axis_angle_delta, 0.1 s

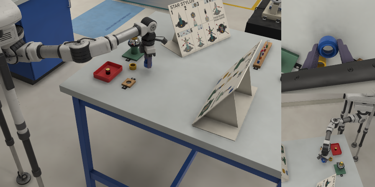R 776 -381 47, 1 0 -100, -48 -88 0, 42. Base. Camera -259 -1387 978, 55 56 -62, 72 -70 1

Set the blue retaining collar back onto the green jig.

position: 0.1 0.1 3.0; rotation: 0.00 0.00 1.00 9.5; gripper: 3.2
